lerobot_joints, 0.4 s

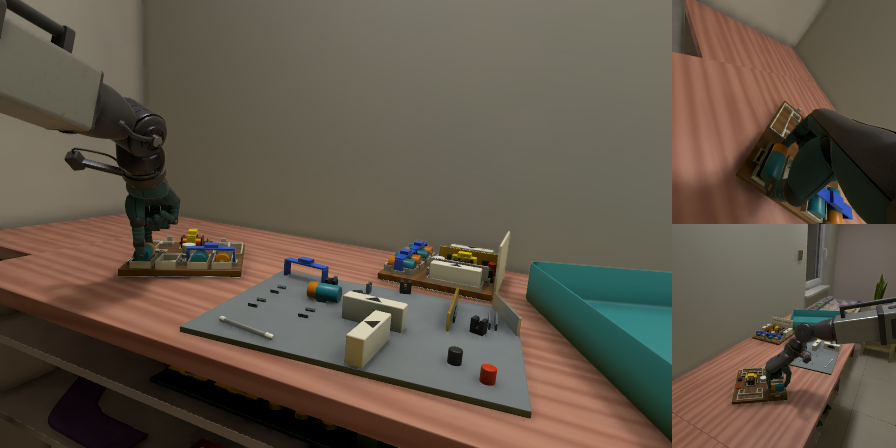R joints 13 75 104 23 -44 -40, 701 -84 50, -1 -1 -100, 97 26 -1, 24, tips 15 15 122, 15 76 123, 7 32 70, -8 29 64, -17 31 56. Torso joints 703. Base. Camera -6 -466 244, 98 7 -18, 8 -99 6
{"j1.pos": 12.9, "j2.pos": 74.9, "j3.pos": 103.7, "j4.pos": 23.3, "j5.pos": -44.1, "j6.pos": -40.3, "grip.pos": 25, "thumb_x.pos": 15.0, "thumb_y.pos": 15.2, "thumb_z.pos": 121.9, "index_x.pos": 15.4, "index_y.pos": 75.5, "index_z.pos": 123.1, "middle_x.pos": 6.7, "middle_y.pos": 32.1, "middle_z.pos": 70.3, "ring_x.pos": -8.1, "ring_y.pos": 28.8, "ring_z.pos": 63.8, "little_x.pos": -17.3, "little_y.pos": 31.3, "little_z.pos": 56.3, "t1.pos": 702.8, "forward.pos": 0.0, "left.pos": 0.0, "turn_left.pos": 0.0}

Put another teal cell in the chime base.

{"j1.pos": 12.9, "j2.pos": 74.1, "j3.pos": 106.2, "j4.pos": 23.7, "j5.pos": -43.3, "j6.pos": -40.8, "grip.pos": 9, "thumb_x.pos": 15.8, "thumb_y.pos": 30.2, "thumb_z.pos": 119.0, "index_x.pos": 16.7, "index_y.pos": 59.3, "index_z.pos": 120.9, "middle_x.pos": 6.7, "middle_y.pos": 31.8, "middle_z.pos": 71.0, "ring_x.pos": -8.1, "ring_y.pos": 28.6, "ring_z.pos": 63.1, "little_x.pos": -16.5, "little_y.pos": 30.8, "little_z.pos": 57.5, "t1.pos": 702.7, "forward.pos": 0.0, "left.pos": -0.1, "turn_left.pos": 0.0}
